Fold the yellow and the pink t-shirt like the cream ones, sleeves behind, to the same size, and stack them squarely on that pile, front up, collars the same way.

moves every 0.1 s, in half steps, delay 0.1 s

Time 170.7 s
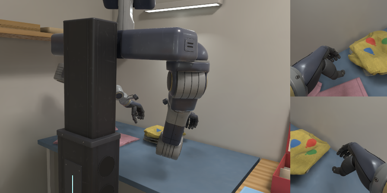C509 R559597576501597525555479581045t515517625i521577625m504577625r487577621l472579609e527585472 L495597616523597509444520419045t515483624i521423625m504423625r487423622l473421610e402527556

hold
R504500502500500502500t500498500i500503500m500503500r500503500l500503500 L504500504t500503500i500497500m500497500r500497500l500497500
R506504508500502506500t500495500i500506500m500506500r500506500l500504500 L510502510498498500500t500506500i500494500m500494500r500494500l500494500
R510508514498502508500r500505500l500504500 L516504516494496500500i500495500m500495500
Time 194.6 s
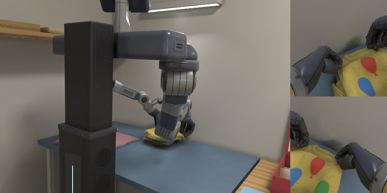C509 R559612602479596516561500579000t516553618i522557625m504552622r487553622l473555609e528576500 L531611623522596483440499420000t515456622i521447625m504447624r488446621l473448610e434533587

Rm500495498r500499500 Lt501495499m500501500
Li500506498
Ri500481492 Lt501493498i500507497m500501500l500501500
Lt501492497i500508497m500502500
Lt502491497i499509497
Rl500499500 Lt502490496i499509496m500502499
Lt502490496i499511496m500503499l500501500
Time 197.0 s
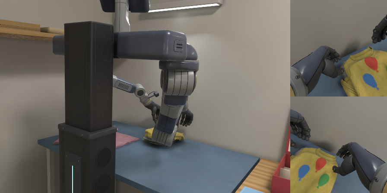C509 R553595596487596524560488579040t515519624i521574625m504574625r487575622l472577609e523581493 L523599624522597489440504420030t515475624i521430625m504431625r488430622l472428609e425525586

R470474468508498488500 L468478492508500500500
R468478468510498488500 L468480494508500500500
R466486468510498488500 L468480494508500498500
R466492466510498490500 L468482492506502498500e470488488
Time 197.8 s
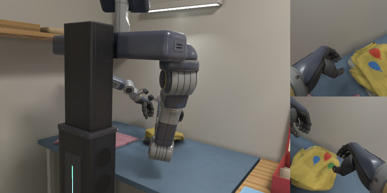C509 R538590582504592539554465577040t515519624i521574625m504574625r487575622l472577609e520591473 L508592622523597500439514422030t515475624i521430625m504431625r488430622l472428609e409521579

R458504466512500486500 L468492488504500502500
R458506466512500488500 L468494488504498502500
R458506466512500488500 L466494488504498502500
R458506468512500488500 L466494488504500502500
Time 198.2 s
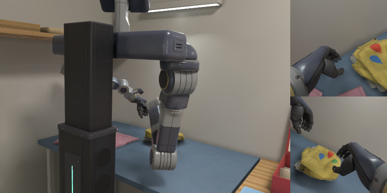C509 R528592574514586548549451572040t515519624i521574625m504574625r487575622l472577609e522594461 L499590620521598504440516422030t515475624i521430625m504431625r488430622l472428609e402521575

R460506470512500488500 L464494486504500502500
R462508470512500486500 L464496484504500500500
R464512470512500488500 L466496484504500500500
R466518472512500490500 L466496484504500502500e472494476
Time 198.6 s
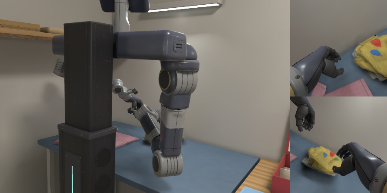C509 R521593569522581555545442568040t515519624i521574625m504574625r487575622l472577609e526595453 L492590617521598507440518422030t515475624i521430625m504431625r488430622l472428609e395521569

R470524476512500490500 L466496484504500502500e474492476
R472530478510500490500 L468496484504500500500e476496476
R476530480508500490500 L472496486504500500500e476496476
R480528482508500492500 L476498486e482500480
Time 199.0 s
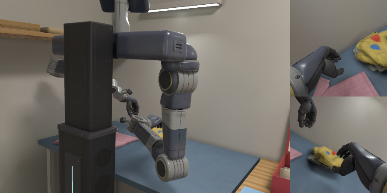C509 R515599565528574562540433563040t515519624i521574625m504574625r487575622l472577609e529595449 L485589615520597510440520423030t515475624i521430625m504431625r488430622l472428609e389520563

R486524486506500494500 L482500488502498502500e486500486
R492516492504500496500 L488500490e492500492
R496508494 L494498494
R498502496502500500500
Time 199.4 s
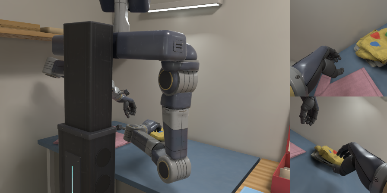C509 R513603563530571564537429560040t515519624i521574625m504574625r487575622l472577609e530595448 L482589613520597511441521422030t515475624i521430625m504431625r488430622l472428609e387520560

hold
hold
R502504502498502500500
R502510506498506500500
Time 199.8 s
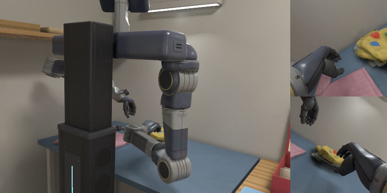C509 R512603563530571564538429560040t515519624i521574625m504574625r487575622l472577609e530595448 L482589613519597511441520422030t515475624i521430625m504431625r488430622l472428609e387520560

R504514510500508498500
R504516512500510498500
R506518514498510498500
R508514516498510498500
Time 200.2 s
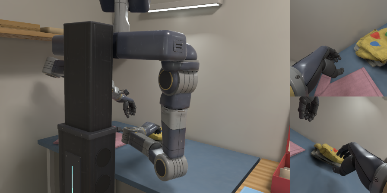C509 R514607566536571561541429558040t515519624i521574625m504574625r487575622l472577609e526595452 L482589613519597511441520422030t515475624i521430625m504431625r488430622l472428609e387520560

R508510516500508500500
R510508516500506500500
R512506516
R512504516
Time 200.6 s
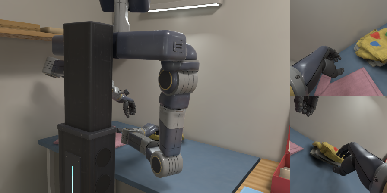C509 R516610571539571559543429556040t515519624i521574625m504574625r487575622l472577609e524595456 L482589613519597511441520422030t515475624i521430625m504431625r488430622l472428609e387520560

R514502518
R514502518
R512500514
R510500508
